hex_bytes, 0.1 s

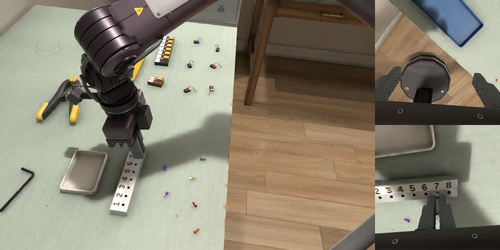R -78 505 411, 18 98 -3, 13 0 99, 5. L 59 317 -11, 0 100 0, -49 0 87, 110. Camera 545, 3 72 70, 100 -5 0

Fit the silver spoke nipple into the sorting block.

7FF8068007F57F7803F4A800800800800800800000
